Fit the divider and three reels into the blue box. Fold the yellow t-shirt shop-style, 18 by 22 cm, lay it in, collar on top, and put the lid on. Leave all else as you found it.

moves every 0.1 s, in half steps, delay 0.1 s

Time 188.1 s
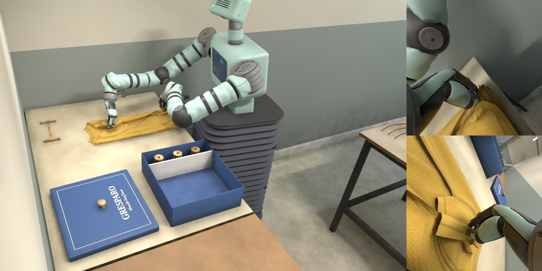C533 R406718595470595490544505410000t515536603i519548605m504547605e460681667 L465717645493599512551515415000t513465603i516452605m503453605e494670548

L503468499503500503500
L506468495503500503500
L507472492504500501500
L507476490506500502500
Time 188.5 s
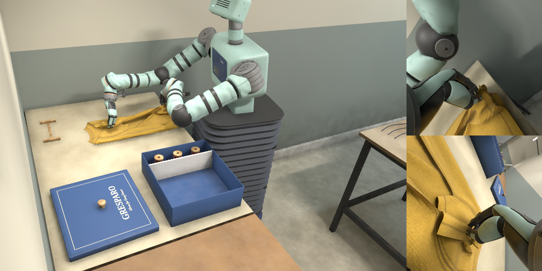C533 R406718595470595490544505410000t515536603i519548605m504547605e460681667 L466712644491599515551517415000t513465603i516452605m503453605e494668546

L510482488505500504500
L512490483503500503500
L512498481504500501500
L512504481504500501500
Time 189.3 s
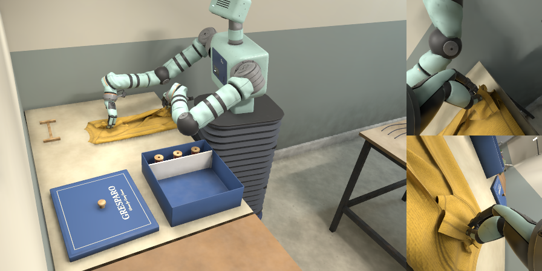C533 R406718595470595491544505410000t515536603i519548605m504547605e460681667 L469711638487597521550525417000t513465603i516452605m503453605e500671537

L501520504
L498516508
L496514511498500499500
L496510513496500499500
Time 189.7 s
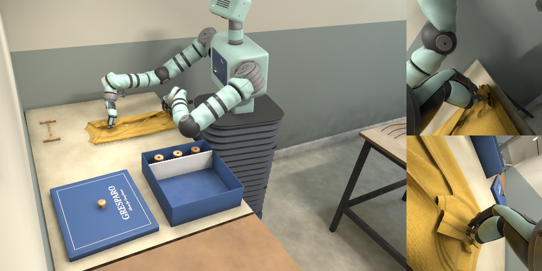C533 R406718595470595491544505410000t515536603i519548605m504547605e460681667 L469716638488597521550524417000t513465603i516452605m503453605e502674538

L495508515496500499500
L495504515497500497500
L494502513497500497500
L496498511496500499500
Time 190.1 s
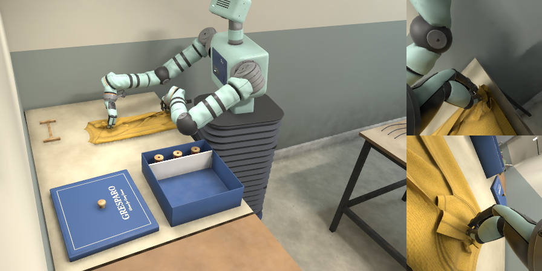C533 R406718595470595491544505410000t515536603i519548605m504547605e460681667 L468718642490598518550521416000t513465603i516452605m503453605e500674542

L498498506
hold
hold
hold
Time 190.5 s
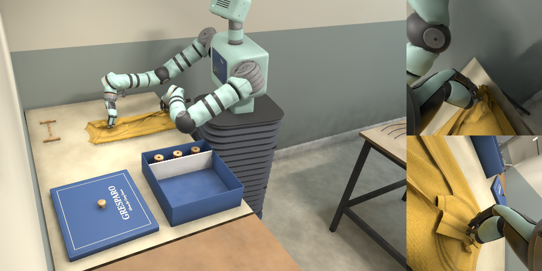C533 R406718595470595491544505410000t515536603i519548605m504547605e460681667 L467718643490598517550519416000t513465603i516452605m503453605e498673544

Rm500494497 Lm501506497
Rt500511495i498490496m500496498 Lt501489496i501511496m501504498
Rt499500500i498497499m500500499 Lt500499500i501503499m500500499
Rt498493501i498502500m500503500 Lt499506501i501498500m500497500
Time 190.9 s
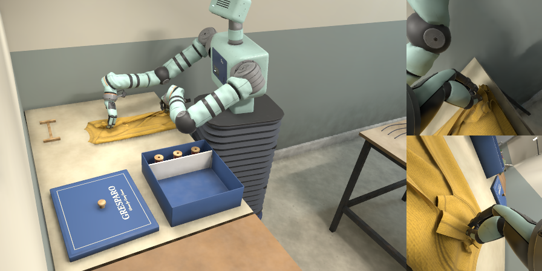C533 R406718595470595491544505410000t515536603i519548605m504547605e460681667 L467718643490598517550519416000t514465603i518452605m504453605e498673544

Rt498492501i499503500 Lt499507501
Rt498492502m500503501 Lt499506501i500497500
Rt499494501i500503500m500503501 Lt500505501i500496501m500497501
Ri500503500m500503500 Li500497500
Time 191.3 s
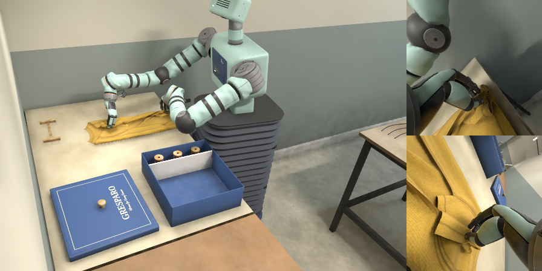C533 R406718595470595491544505410010t513528605i518550605m504550605e460681667 L467718643490598517550519416009t513472604i518450605m503450605e498673544

Rt500499500i500502500 Lm500498500
hold
Rt500498500i500502500m500503500 Lt500502500i500498500m500498500
R503496499i500503500 L502496501t500503500i500497500m500497500
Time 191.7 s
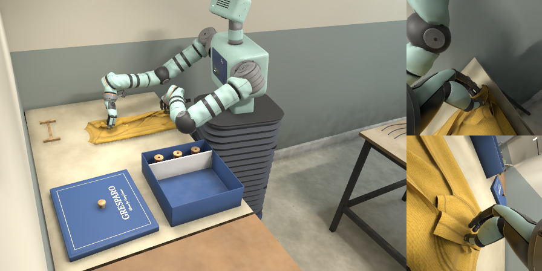C533 R406718595470595491544505410014t512526605i518553605m504553605e460681667 L467718643490598517550519416014t513474605i518447605m503448605e498673544

R503494499 L503494499
R503492499t500496500i500504500m500503500 L504492499t500504500i500496500m500496500
R504490499t500497500i500502500 L504490499t500502500i500498500m500498500
R504486501t500496500i500503500m500503500 L503486499t500503500i500497500m500497500
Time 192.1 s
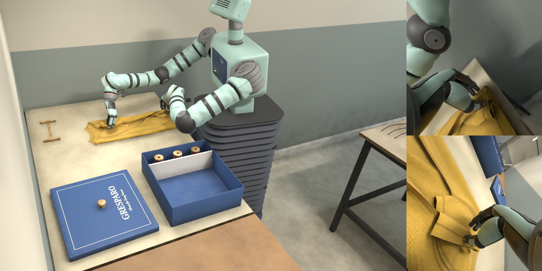C533 R406717594470595491544505410019t512524605i518556605m504556605e460681666 L467718643490598517550519416020t513477605i518444605m503444605e498673544

R503480503 L501482498
R504474508 L499478502
R506472514e501502504 L501474504
R505472518 L501472504
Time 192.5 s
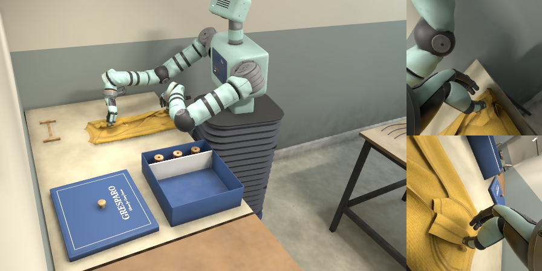C533 R407713595470595491544505410026t512520605i518559605m504558605e460680668 L467714643490598517550519416026t513480605i518441605m503442605e497671543

R504474520 L500474506
R502478520 L498478506
R503484518 L499484504
R502490513 L501490503
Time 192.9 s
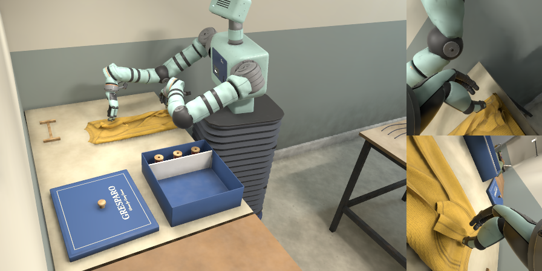C533 R407708600470595490544505410026t512520605i518559605m504558605e460681671 L466709644490598517550519416026t513480605i518441605m503442605e495668544

hold
hold
hold
R500498508t501501500i500499500 L504496495
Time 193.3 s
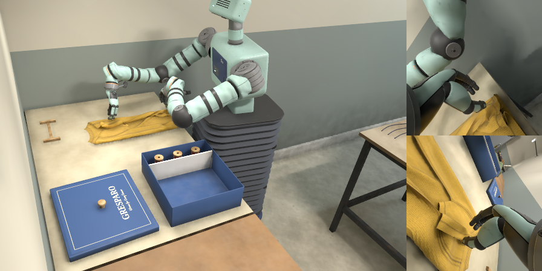C533 R407708601470595491544505410026t512520605i518559605m504558605e459681672 L466708644490598517550519416026t513480605i518441605m503442605e495667544

R496500520 L503494490500498500500
R490502532 L503494490
R488504540498500499500 L504494489498498499500
R487510542496500499500 L504494487498496499500
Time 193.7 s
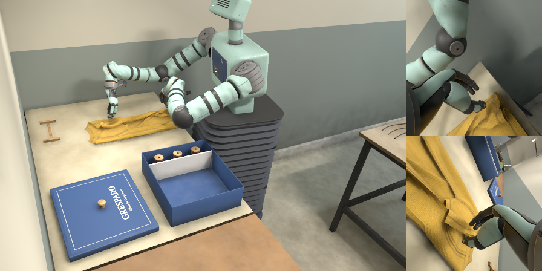C533 R405709606470595490544504410025t513521605i518558605m504559605e459682675 L467708642490598516551519416026t513480605i518441605m503442605e495667543

R487514542496500499500 L505494485
R489518536496500499500 L503494482498498499500e500488485
R492520527496500499500 L504494480499496497500t500501500m500499500e501486484
R496518513 L507494479499496497500
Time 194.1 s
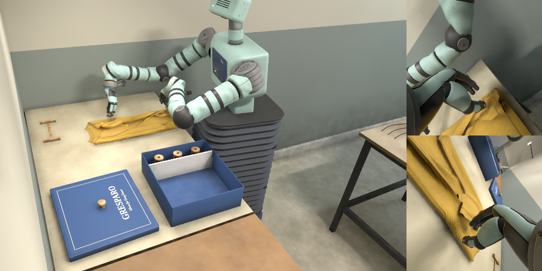C533 R402713615472595487544501410025t513521605i518558605m504559605e460683680 L467707638490598515554518417026t513480605i518441605m503441605e496666540

R502518501 L507494477498496499500
R510512488 L506494475498496499500
R514502481 L506494473498496499500i500499500
R517498478 L507494471498496499500
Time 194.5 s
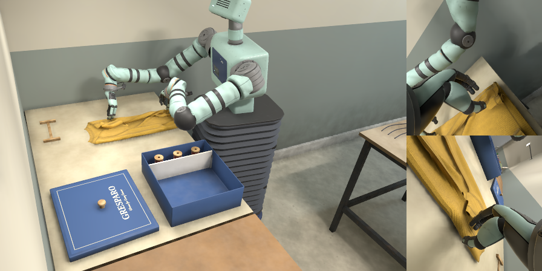C533 R403717614472595486544500410025t513521605i518558605m504559605e461685680 L468706633491599514556516419027t512480605i518441605m503441605e497664536

R520498477 L507494471498496499500
R518496476 L507496471498496499500
R518496476 L507496471499496497500
R518496474 L508496469499496497500
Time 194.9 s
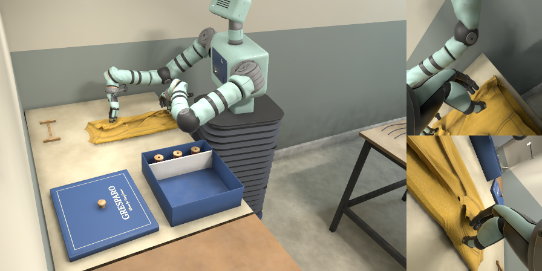C533 R406717609472595487544500410025t513521605i518558605m504559605e462686678 L469706626491599512559515421028t512481605i518440605m503441605e500663531

R520498475 L509496471498496499500
R520498477 L509498471498496499500
R519498479 L509498471498496499500t500501500m500499500
R520500477501502498500 L506498473498496499500
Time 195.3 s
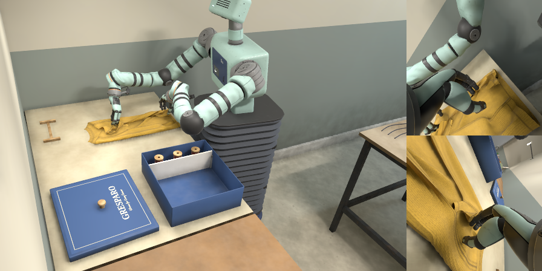C533 R410717603472595487544500410025t513521605i518558605m504559605e464687675 L470706620491599511562514422028t512481605i518440605m503441605e504662525

R520500477501504496500 L507498477499496497500
R519498479501504496500 L507500477499496497500
R519496481501504496500 L507500479498496499500i500499500
R518494483501504496500 L508500481498496499500
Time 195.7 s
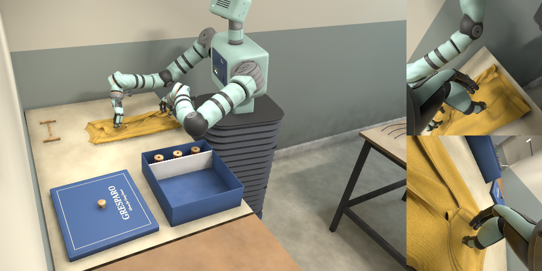C533 R414718598474596488541500409025t513521605i518558605m504559605e465687673 L471706614492599510564512424029t512481605i518440605m503440605e507661521

R517490486502504494500t500499500i500501500m500501500 L507500483498496499500
R517482493502504492500 L507500485
R518472502504504493500t500498500i500502500m500501500 L505500489498498499500
R519464512504504493500m500501500e497498503 L505500489
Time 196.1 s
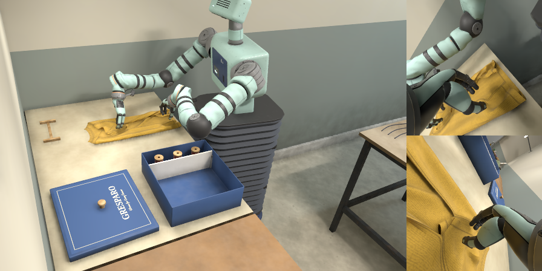C533 R418715595478597491538500408026t513520605i518559605m504559605e465687671 L473707610492599509566512426029t512481605i518439605m503440605e510660518

R521462521502506492500t500498500i500502500m500501500 L505500491498498499500
R523466528503506490500i500501500 L504500493500496500500
R522474530503504490500 L504500495
R515484519
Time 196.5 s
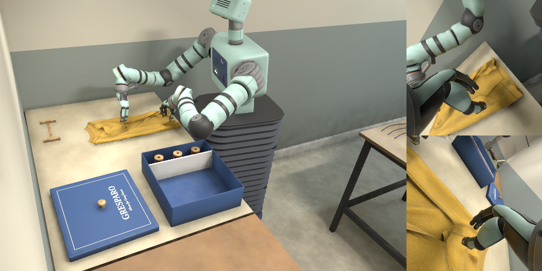C533 R422708600483598494534500406030t513518605i518561605m504560605e464687674 L473707608492599508568511427029t512481605i518439605m503440605e512660516

L502498501498500499500
R501498503
hold
L502498501
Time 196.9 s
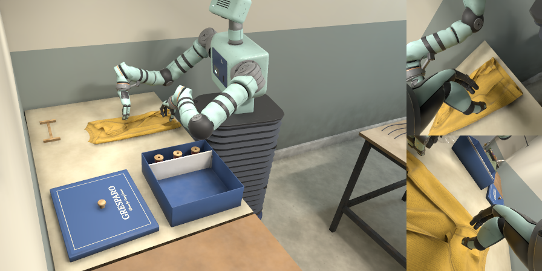C533 R423707602485599495534500406030t513518605i518561605m504560605e464687677 L473707608493599507568510427029t512481605i518439605m503440605e512660516

hold
R501496503
L501498503
R501498503
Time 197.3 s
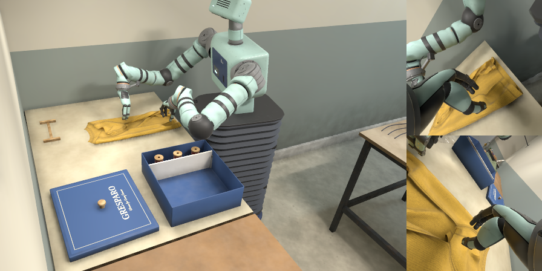C533 R423707602485599495534500406030t513518605i518561605m504560605e464687677 L473707608493599507568510427029t512481605i518439605m503440605e512660516

hold
hold
hold
B496500500
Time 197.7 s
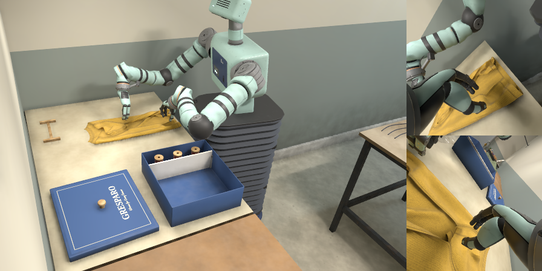C533 R423707602485599495534500406030t513518605i518561605m504560605e464688677 L473707608493599507568510427029t512481605i518439605m503440605e512660517

B484499500
B471498500
B467497500
B474498500
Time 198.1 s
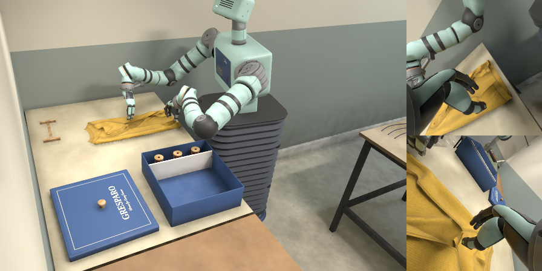C533 R428708604485599495534500406030t513518605i518561605m504560605e470688680 L478708610493599507568510427029t512481605i518439605m503440605e518660519

B488499500
hold
hold
hold
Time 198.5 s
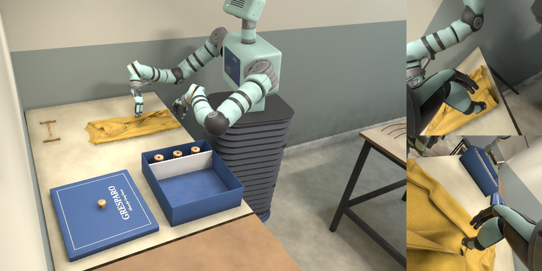C533 R436707608485599495534500406030t513518605i518561605m504560605e477687682 L486708613493599507568510427029t512481605i518439605m503440605e524660522

hold
R513488506
hold
hold
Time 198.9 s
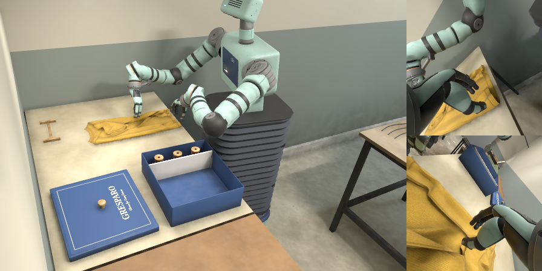C533 R436707608484599495534500406030t513518605i518561605m504560605e476688682 L486707614492599507568510427029t512481605i518439605m503440605e524660522

hold
hold
R503496503
R515498513497500495500
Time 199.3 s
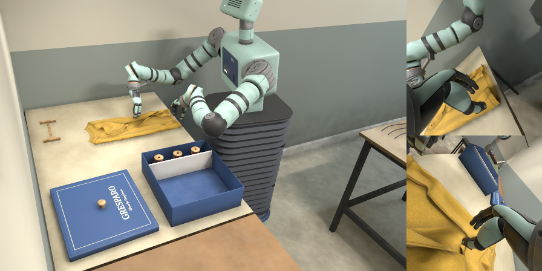C533 R435707607485599495534500406030t513518605i518561605m504560605e476687682 L485708613493599507568510427029t512481605i518439605m503440605e524660522

R537502535493500487500e527528521
R562504563488498479500e553550537
R580504594485498474500e576562553
R589504618486500477500e591562564
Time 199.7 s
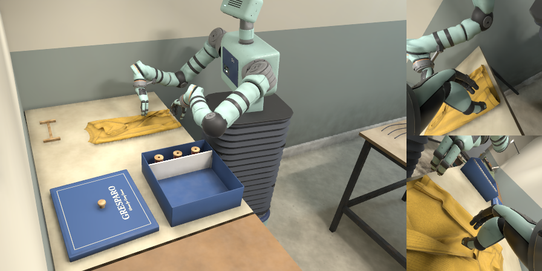C533 R446708618496599488534490407030t513518605i518561605m504560605e483694688 L486707613493599507568510427029t512481605i518439605m503440605e524660522

R591502625489502482500e599554566
R581500615493502489500e591538558
R563500589e570522543
R539500550501500496500e538508525
